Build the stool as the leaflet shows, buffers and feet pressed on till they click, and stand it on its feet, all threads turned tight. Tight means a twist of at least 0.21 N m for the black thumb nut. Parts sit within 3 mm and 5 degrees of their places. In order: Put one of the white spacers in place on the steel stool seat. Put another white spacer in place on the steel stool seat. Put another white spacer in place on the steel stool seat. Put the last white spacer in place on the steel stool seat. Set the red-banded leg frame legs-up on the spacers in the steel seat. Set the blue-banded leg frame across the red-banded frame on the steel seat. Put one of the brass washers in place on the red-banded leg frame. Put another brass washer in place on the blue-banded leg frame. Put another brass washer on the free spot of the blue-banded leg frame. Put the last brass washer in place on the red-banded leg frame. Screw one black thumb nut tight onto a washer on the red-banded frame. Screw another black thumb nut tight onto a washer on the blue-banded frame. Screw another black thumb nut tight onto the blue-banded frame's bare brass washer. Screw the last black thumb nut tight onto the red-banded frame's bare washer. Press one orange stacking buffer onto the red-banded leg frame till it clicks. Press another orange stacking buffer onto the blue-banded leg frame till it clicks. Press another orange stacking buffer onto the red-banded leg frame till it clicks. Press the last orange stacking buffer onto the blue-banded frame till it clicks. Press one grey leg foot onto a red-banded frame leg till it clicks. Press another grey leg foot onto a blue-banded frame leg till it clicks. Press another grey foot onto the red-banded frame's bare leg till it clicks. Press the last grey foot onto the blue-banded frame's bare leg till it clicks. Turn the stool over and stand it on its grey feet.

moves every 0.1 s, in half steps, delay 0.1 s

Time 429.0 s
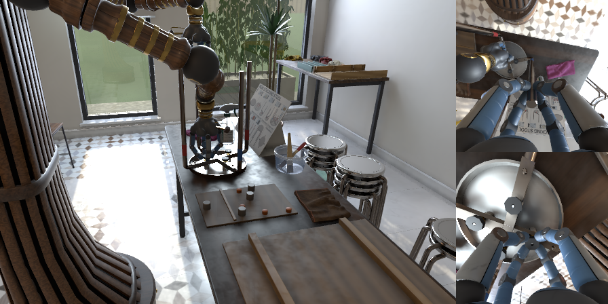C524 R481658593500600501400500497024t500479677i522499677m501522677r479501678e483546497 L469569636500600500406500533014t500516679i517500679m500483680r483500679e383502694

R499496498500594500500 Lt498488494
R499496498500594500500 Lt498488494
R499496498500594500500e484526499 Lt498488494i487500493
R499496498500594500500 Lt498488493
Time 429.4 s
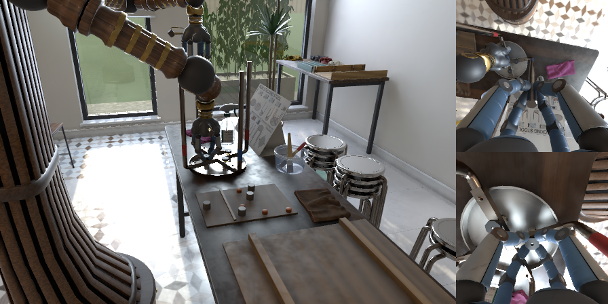C524 R481658593500600500423500564024t500479677i522499677m501522677r479501678e480552494 L469569636500600500406500533014t500516679i517500679m500482680r483500679e383502694

R499496498500594500500 Lt498488493
R499496498500594500500i480503489r519499489e482528498 Lt498488493
R499496498499570498500 Lt498488493m498518490
R497496500500530497500 Lt498488493
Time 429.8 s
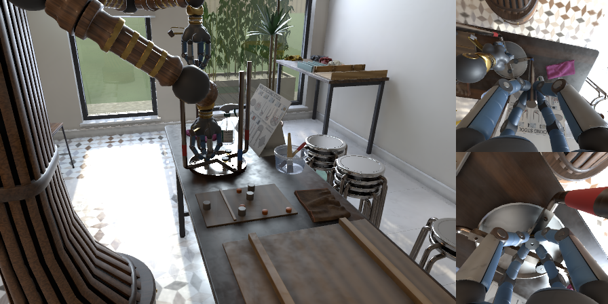C524 R481658593500600500479500598024t500478677i522499677m501522677r479500678e476558493 L469569636500600500406500533014t500516679i517500679m500482680r483500679e383502694

Lt498488493
R499496498 Lt498488493
Rt500512494i482503490m498482490r519499490 Lt498488493
R499496498501496502500t500506498i491501496m499491496r509500496 Lt498487493i486500492m498519490r519501489
R499496498501492502500t500499500i500499500m500499500r500501500 Lt498487493
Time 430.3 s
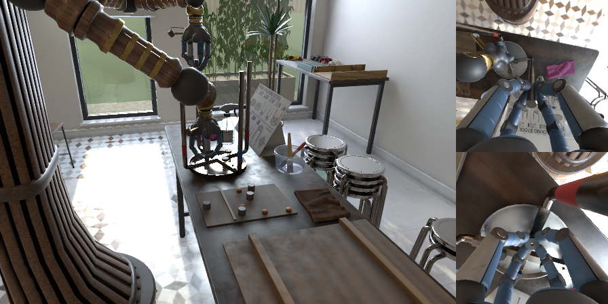C524 R481658593501600500482500598024t500478678i522499677m501522677r479500678e476558493 L469569636500600500406500533014t500516679i517500679m500483680r483500679e383502694

R499496498500484500500i501500500m500501500r499500500 Lt498488493i487500493m498518490r518501490
R499498498500474500500t500499499i501500499m500501499r499500499 Lt498488493
R499498498500452500500t500499499i501500499m500502499r498500499 Lt498488493
R498498497500424500500t500497500i503500500m500503500r497500500e517472513 Lt498488493
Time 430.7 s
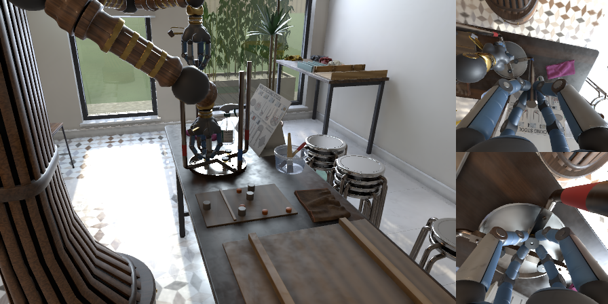C524 R481658594500600500470500595028t500476678i524499678m500523678r477500678e477557493 L469569636500600500406500533014t500516679i517500679m500483680r483500679e383502694

R498498497500410500500t500491500i509500500m500510500r490501500 Lt498488493
R499498498500406500500t500491501i509500501m500508501r490501501 Lt498488493
R499498498500406500500t500494501i506500501m500506501r493500501e514468517 Lt498488493
R498498497500406500500t500499501r498500501 Lt498488493
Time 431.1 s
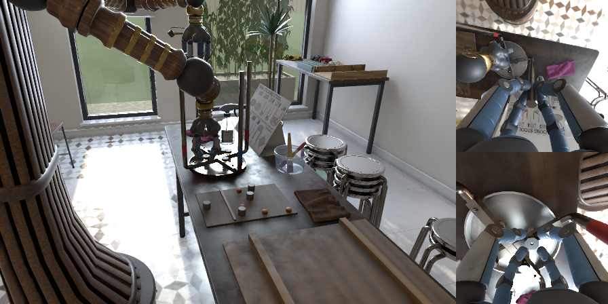C524 R481658594500600500419500558044t500468678i532499678m500531678r469500678e480551495 L469569636500600500406500533014t500516679i517500679m500483680r483500679e383502694

R499496498500406500500 Lt498488493
R499498498501406502500i500501500e511472515 Lt498488493
R499498496501406502500 Lt498488493
R500496497500406500500 Lt498488493r518500490
